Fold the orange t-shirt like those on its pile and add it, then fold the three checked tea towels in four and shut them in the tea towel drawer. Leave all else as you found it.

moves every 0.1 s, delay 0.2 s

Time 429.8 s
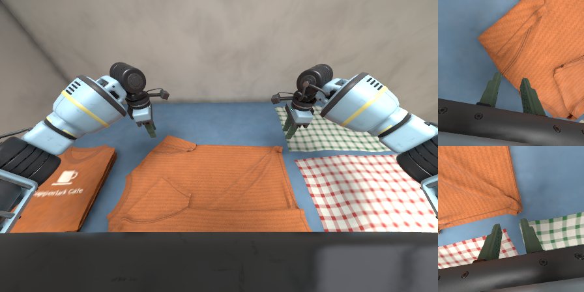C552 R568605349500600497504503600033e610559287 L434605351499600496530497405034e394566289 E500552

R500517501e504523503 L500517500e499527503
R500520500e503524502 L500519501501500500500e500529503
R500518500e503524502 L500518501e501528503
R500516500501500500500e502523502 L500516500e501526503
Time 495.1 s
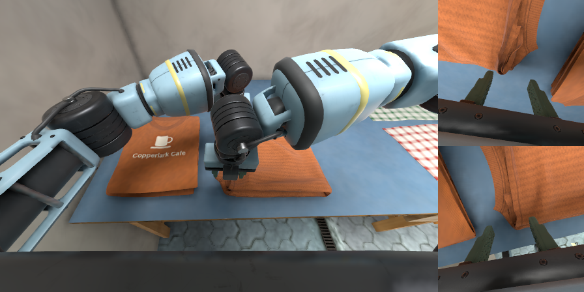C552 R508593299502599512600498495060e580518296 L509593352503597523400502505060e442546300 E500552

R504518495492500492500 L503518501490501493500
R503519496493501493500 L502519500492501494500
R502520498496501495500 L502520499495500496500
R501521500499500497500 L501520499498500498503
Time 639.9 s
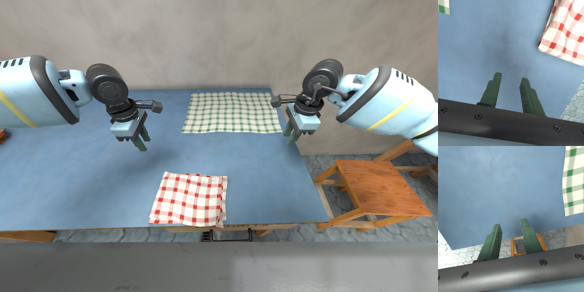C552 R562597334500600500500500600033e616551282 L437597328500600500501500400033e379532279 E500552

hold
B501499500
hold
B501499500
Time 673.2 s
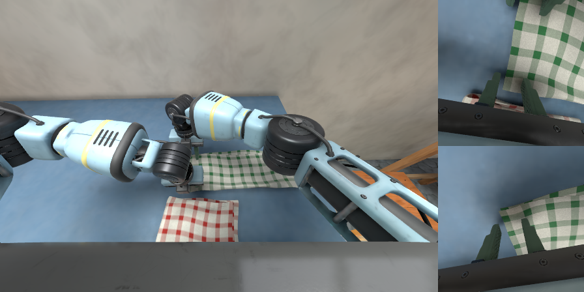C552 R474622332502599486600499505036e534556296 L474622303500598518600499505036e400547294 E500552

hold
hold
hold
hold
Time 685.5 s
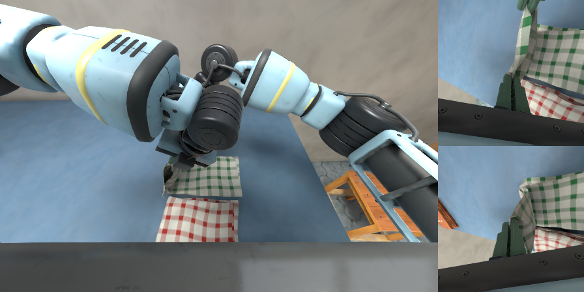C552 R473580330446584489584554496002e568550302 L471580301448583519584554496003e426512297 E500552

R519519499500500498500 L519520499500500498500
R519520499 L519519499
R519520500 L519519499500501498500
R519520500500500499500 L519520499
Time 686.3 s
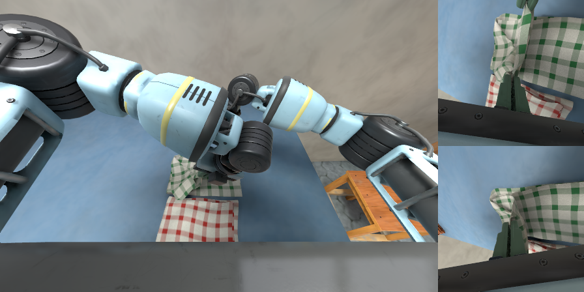C552 R489597330450586488586550496002e583559298 L487597301451585519586551495003e444523301 E500552

R519520499500500498500 L519519498500500498500e518511499
R519519500 L519520498
R519519500500500498500 L519520499500500498500
R519520500 L519520499
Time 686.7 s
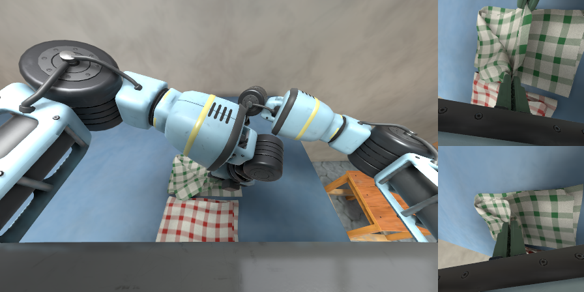C552 R498605329451587488587549496002e589563295 L495605300453586519587549496003e451529301 E500552

R517521499500500499500 L517520499
R518521499500500499500 L518520499500501498500
R519519500500501498500 L519519499
R517515500 L517515499
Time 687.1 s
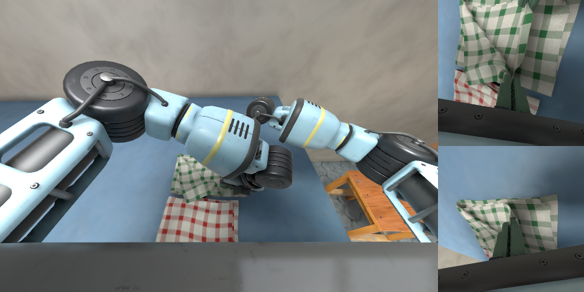C552 R506614329453587488588547496002e594566292 L503614300454587519588548496003e459536299 E500552

R513511499500500499500 L514510499500500499500
R509506500 L508506499
Le500506500
hold
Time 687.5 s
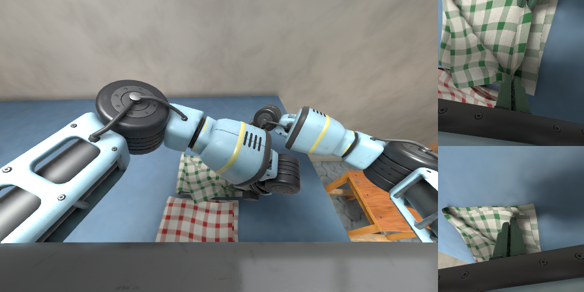C552 R512620328454588488589545496002e599568289 L510620299456587519589546495003e465541297 E500552

L500500500
hold
hold
hold
hold
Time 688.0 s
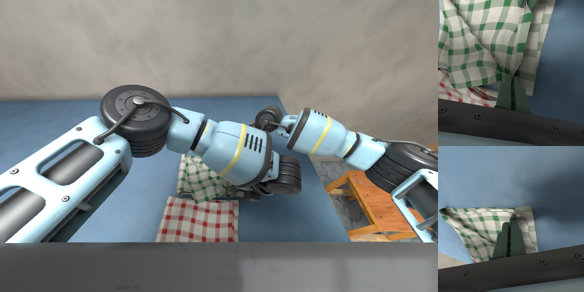C552 R513621328455588488589545496002e599568289 L511621299456588520589546495003e466543297 E500552

R501500501
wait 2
R499500500500500500516 L500500500500500500515
R497499500 L497498500
R495498500500500499512 L495497500500500499517
R499497500500500496500 L499497500500499496500
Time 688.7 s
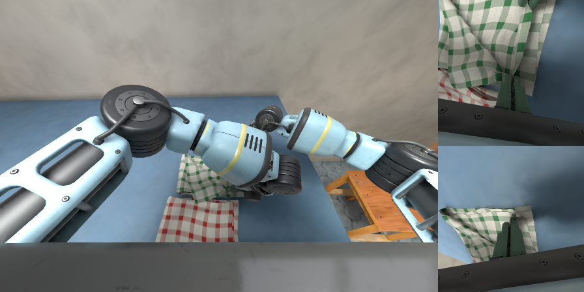C552 R514621329454588488589545496008e599568289 L511621299456588520589546495003e466543297 E500552

R505497500500500493504 L506497500500499493521
R512494500500500489500 L512495500499500489500
R515491499500500486504 L515491500499500486510
R512483499499500484500 L513483499499500484500
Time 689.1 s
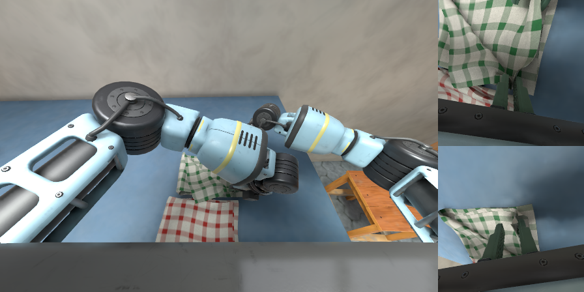C552 R514620329459591488591540495024e598567290 L511620299461590519591541496017e463542298 E500552

R507475499499499485500 L508476500500500484503
R502468499499499486500 L502469500499500486500e472482505
R500467500500498488500 L496466500499501489500
R502474501501492493500 L488473500499503493500
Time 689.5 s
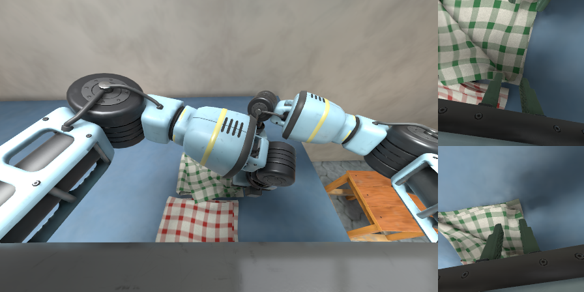C552 R519613328479597487598520496028e594558294 L516613299482597519598520495030e454539301 E500552

R508486501501487498503 L481484500498506497500
R515492503501485500500 L473490501497508500500
R520493504502484500500 L466491502497508501500
R524493504502484500500 L460492501498507500500
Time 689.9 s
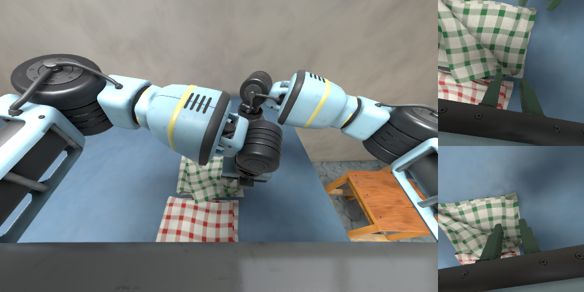C552 R520602329492599487599509506028e591551297 L512602299494598517599508490030e442533302 E500552

R527494504502484501500 L457493501498507500500e454492494
R528496504502484501500 L456495501498508501500
R528497504502484500500e518492492 L456495501498508501500
R526498504502484500500e515494493 L459496501498508500500
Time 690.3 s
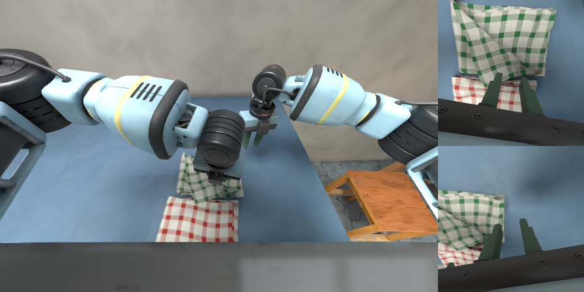C552 R530599330494599488595509529031e597549295 L496598299496599515597507479030e423530301 E500552

R523498503502485500500 L463497502498507500500
R520498501502485500500 L469497501498507501500
R517498500502484500500 L473497501498508501500
R516499499502484500500 L475497501498508500500
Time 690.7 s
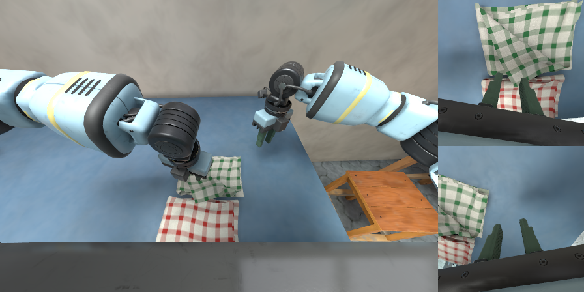C552 R541598332497599490586508551031e604547291 L478597300497599512594507467030e404529295 E500552

R515499499502485500500 L476498501497507500500
R514499498502485500500 L477498501497507501500
R513499498502484501500 L478497502498508501500
R513499497501484501500 L479497502498508500500
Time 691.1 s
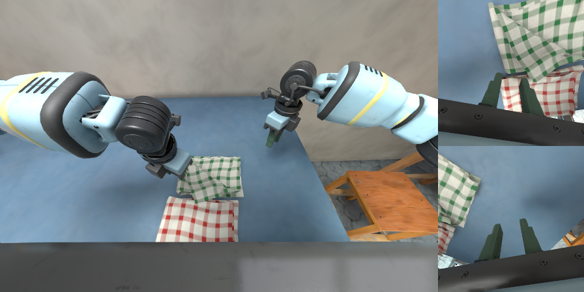C552 R548598331499600492571507570031e609547288 L467595300499600509590505456030e392530289 E500552

R513499496501484500500 L479498501498507500500e481499485
R512499496502485500500 L480498501498507500500e482498485
R511499496502485500500 L481498502498508500500
R510499495502484500500 L483498502498508500500
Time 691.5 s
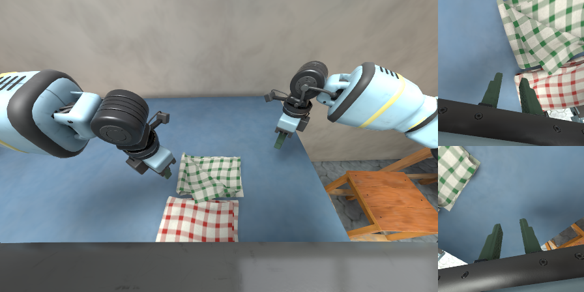C552 R554597330500600494552505585031e613546285 L458594301499600506584504446030e383530283 E500552

R510501494502484500503 L484499501498508500500
R510500494502485501500 L485498502498507500500
R509500493502485501500 L486499502498507501500
R508499492502484500500 L487499502498508501500
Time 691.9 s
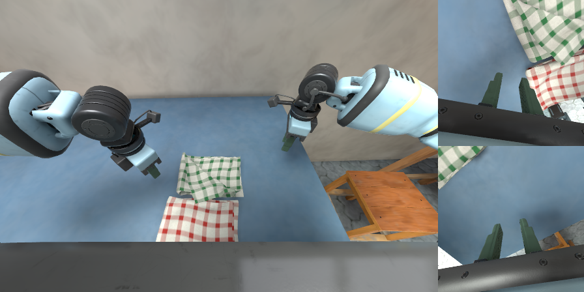C552 R558597328501600497531503595033e617546282 L450594302500600504577502436030e377531277 E500552

R507500492501485500500 L489500502498508500500
R504500494501488500500 L492500502499506500500
R503500496501492500500 L495500501499504500500
R501500498500496500500
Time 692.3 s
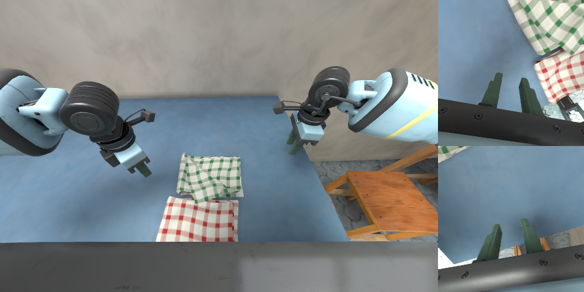C552 R562597325500600500509500600034e622546278 L445593303500600501569500428030e374532274 E500552

hold
R500500500500500500500
hold
hold
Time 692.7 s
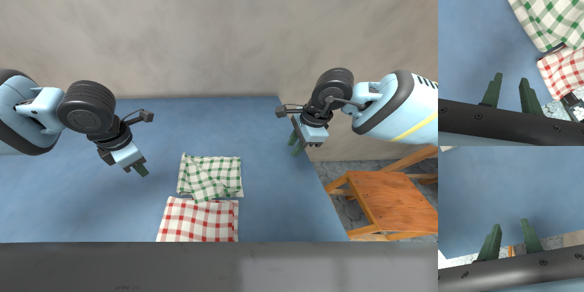C552 R562597323500600500501500600034e622546277 L443593303500600500567500426030e373532273 E500552

L503501498499497498500
L506502496498494495500
L510503494498492492500
L512505493497490490500
L513506493497489489500
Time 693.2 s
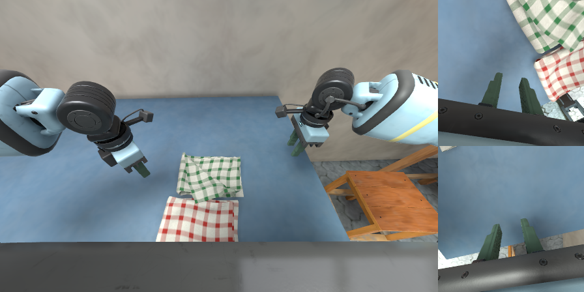C552 R562597323500600500501500600034e623546277 L445594302504600498570496428030e372533272 E500552

L514506493497489489497
L514507493496489489500e494506493
L514508494496489489500e494506493
L514508495497489489500
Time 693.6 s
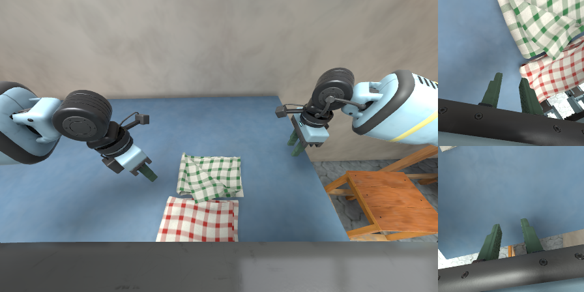C552 R562597323500600500501500600034e623546277 L450596299519598496578482441027e370536270 E500552

R500500500 L514508495497489489500
L514508495497489489500
L514509495497489489500
L514510496496490488500
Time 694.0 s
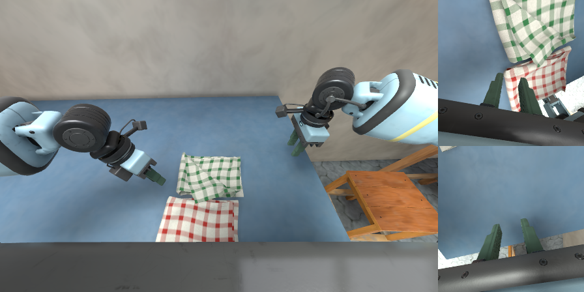C552 R562597323500600500501500600034e623546277 L456599296535593495583466455027e368539267 E500552

L514510496495490488500
L514511497495491488500
L515512497494492488500
L515513497494492488500
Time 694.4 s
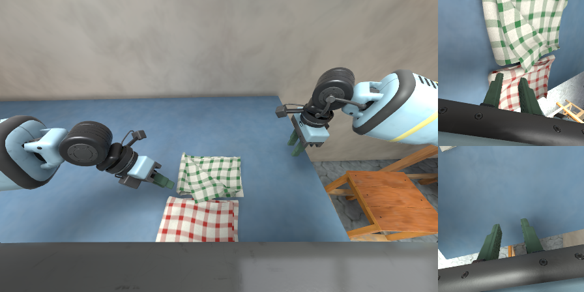C552 R562597323500600500501500600034e623546277 L462603295551586497582450471027e366544264 E500552

L514513497494491488500
L514515497494491488500
L514515497494492489500
L511512498495494491500e502509501
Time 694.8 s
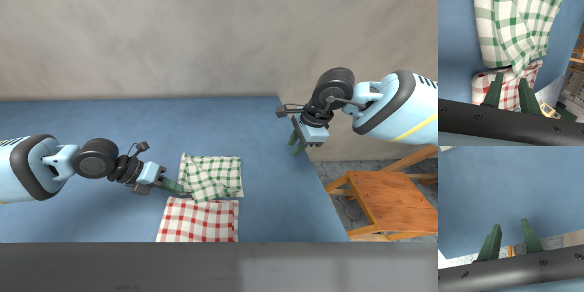C552 R562597323500600500501500600034e623546277 L469609293566575497574434486027e365550262 E500552

Re499496501 L508509500497496493500
hold
L501501499
hold
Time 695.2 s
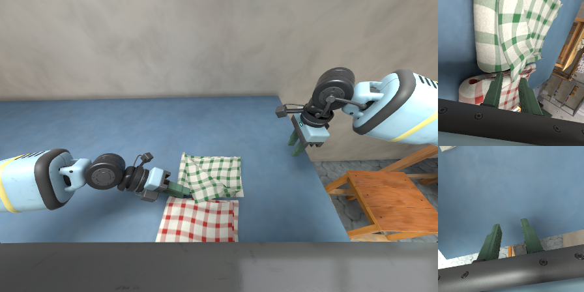C552 R562597323500600500501500600034e623546277 L473614293576565499565424498027e366554262 E500552

hold
L501502500
L503504499
L505506498499500500500
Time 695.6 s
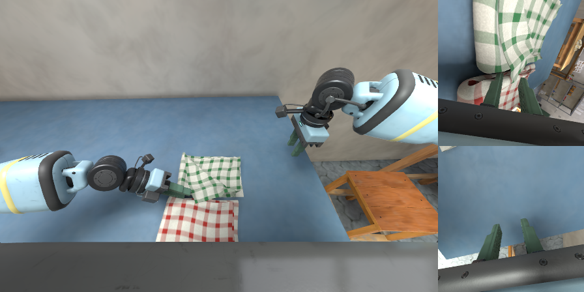C552 R562597323500600500501500600034e623545277 L474614293576564499564424498027e366555262 E500552

L506507498
L507505499
L507503500
L508501500
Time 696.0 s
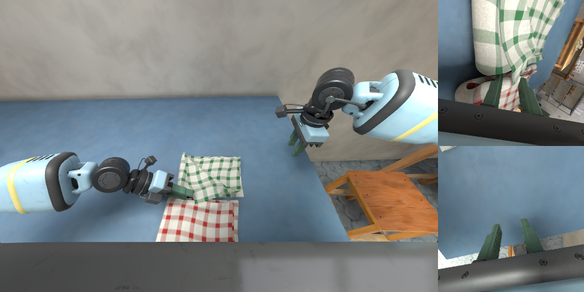C552 R562597323500600500501500600034e623545277 L476617292576565498565424499027e367556264 E500552

L509501499
L509501499
L509501499
L508500500
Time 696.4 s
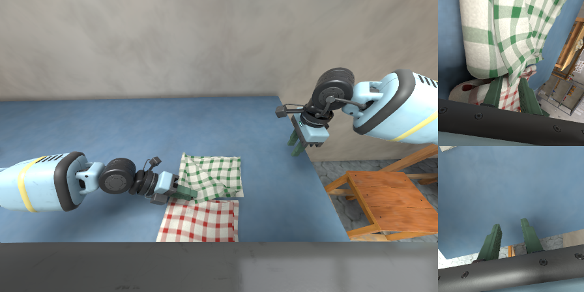C552 R562597323500600500501500600034e623545277 L479617292576564498564424499027e369557266 E500552

L506500500500500500492
L502501500
L499502500500500500487
L497503500
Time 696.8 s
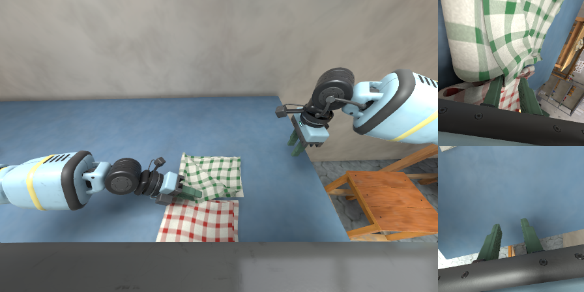C552 R562597323500600500501500600034e623545277 L482618292576565498565424499025e372558269 E500552

L497503500500500500494
L497504500500500500494
L497504500500500500495
hold
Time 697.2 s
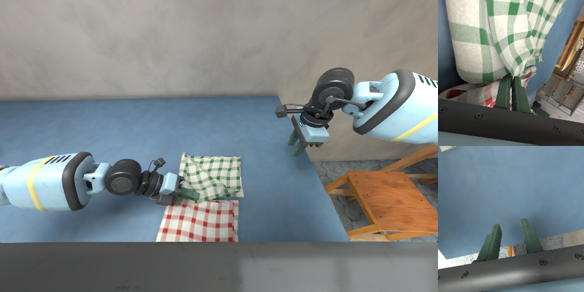C552 R562597323500600500501500600034e623545277 L482619292576565498565424499002e371559268 E500552

hold
hold
L500495501501497502500
L501489503501495505500
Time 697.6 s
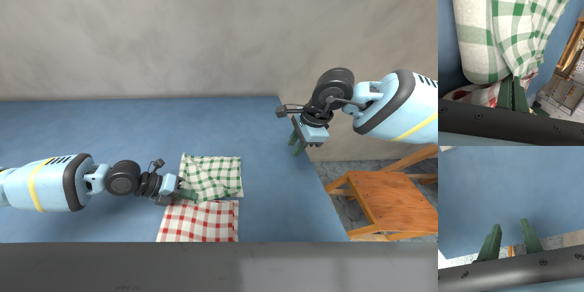C552 R562597323500600500501500600034e623545277 L481620292576565498565424499002e371559268 E500552

L503484504501493509500
L505482505501491511500
L506482507500490511500e513488518
L507484508498489511500e515489521
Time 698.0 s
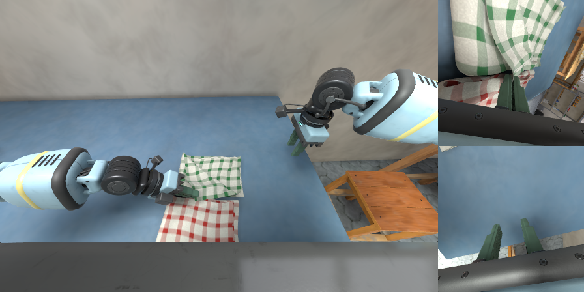C552 R562597323500600500501500600034e623545277 L482615293570571505571430503002e372556270 E500552

L507486509496489511500e519491522
L508487509496488511500e521491523
L508489509497488511500e524488524
L508490509497489510500
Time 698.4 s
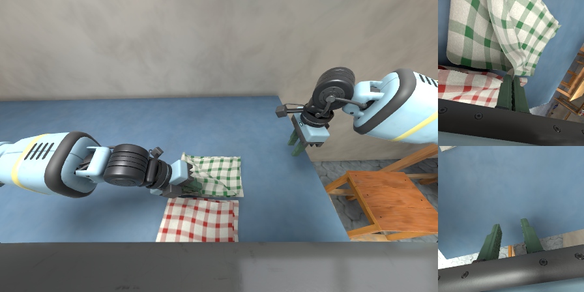C552 R562597323500600500501500600034e623545277 L484608296556582513580443517002e378552278 E500552

L508490510497489510500
L508491509496489511500
L508491509495489511500
L508491509495489510500
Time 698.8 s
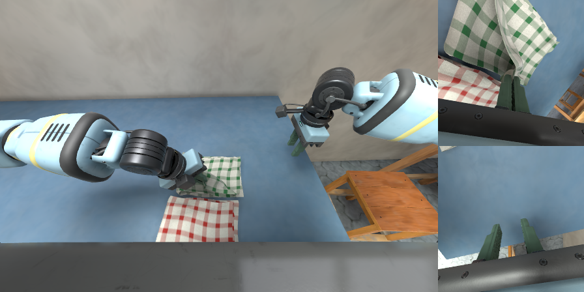C552 R562597323500600500501500600034e623545277 L488604300540590517584457534002e388547287 E500552

L508491509494489509500
L508491509493489508500
L508491510493489509500
L508492510493489509500
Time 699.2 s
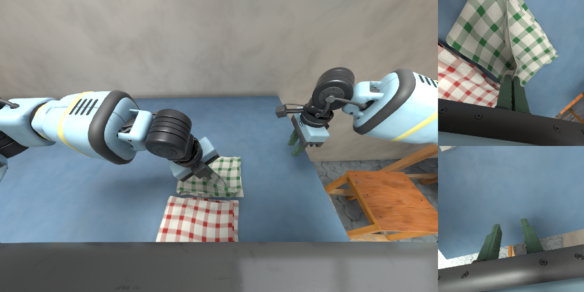C552 R562597323500600500501500600034e623545277 L491600304524596514582473550002e400541295 E500552

L508493510493489509500
L507494510494489508500
L508495510494489508500e524490506
L508498510494489508500
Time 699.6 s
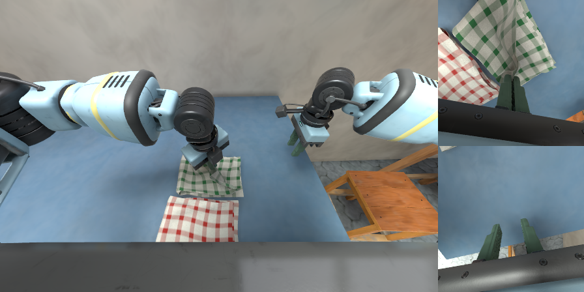C552 R562597323500600500501500600034e623545277 L495597309509599506575489565002e412537299 E500552

L509501510494488506500
L509506510494486504500
L509509511494486503500
L509512512494486503500
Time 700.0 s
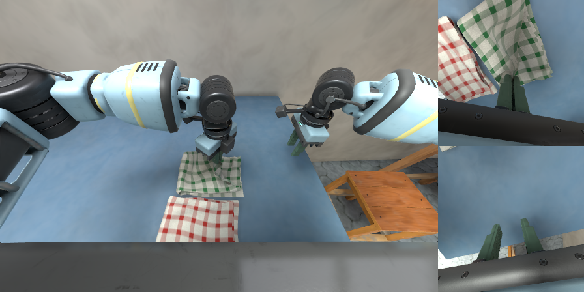C552 R562597323500600500501500600034e623545277 L498596313499600497563503578002e423535301 E500552

L509514512494486504500
L509516512495486504500
L510517512495486503500
L510517512494486503500
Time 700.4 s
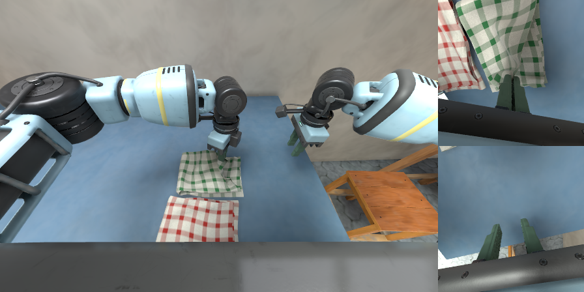C552 R562597323500600500501500600034e623545277 L502602318495599487545514588002e431539303 E500552

L510517512494486502500
L510518512494487502500
L511520512493487501500
L511521512493487501500
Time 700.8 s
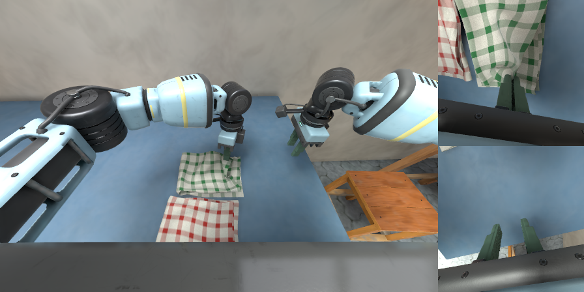C552 R562597323500600500501500600034e623545277 L507609323495597477525524594002e440545303 E500552

L511520513494487501500
L511518514495488501500
L509515511496490500500
L505510508497493500500
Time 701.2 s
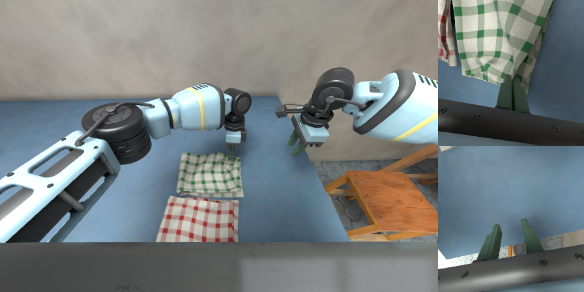C552 R562597323500600500501500600034e623545277 L511618329498594466506534594002e451552301 E500552

L502505505
hold
L500500500
hold
